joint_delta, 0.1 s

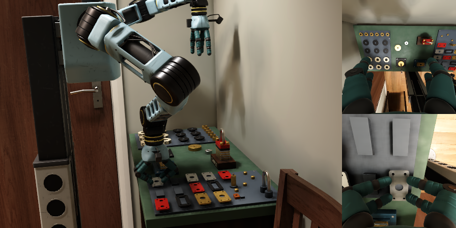R joints 57 43 -120 125 35 -67 -81, 211 -134 811, 0 0 -100, -100 -4 0, 24, tips 19 -20 109, 19 20 109, -19 20 109, -19 -20 109. L joints 110 54 -94 108 -75 98 -36, 441 216 1193, 0 0 -100, 0 -100 0, 112, tips 19 66 131, 19 -66 131, -19 -66 131, -19 66 131. Torso joints 812. Base. Camera 99 -1387 1305, 13 97 -21, 99 -14 -5

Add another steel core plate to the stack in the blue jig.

R505502502511504492501485t500504498i500494497m500493497r500506497
